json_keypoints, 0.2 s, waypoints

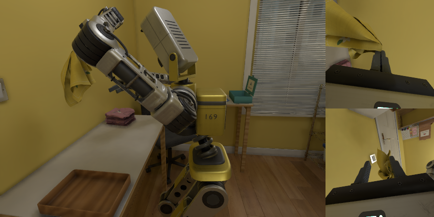R 405 -147 1129, 49 83 -24, -86 51 0, 50. L 474 10 1336, 86 -18 -47, 46 -10 88, 2. Base. Camera 16 755 1302, 14 -95 -29, -99 -14 -4
{"right": {"points": [346.0, -246.8, 1157.9, 435.6, -164.4, 1129.0, 375.2, -128.7, 1128.7]}, "left": {"points": [370.2, 31.6, 1393.0, 478.6, 8.8, 1345.6, 468.5, 11.0, 1326.5]}, "base": [0.0, 0.0, 0.000]}

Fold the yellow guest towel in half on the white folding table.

{"right": {"points": [354.5, -225.2, 1189.1, 442.2, -143.3, 1156.0, 385.5, -109.1, 1156.5]}, "left": {"points": [370.2, 31.9, 1392.9, 478.3, 9.1, 1344.9, 469.0, 11.1, 1327.2]}}
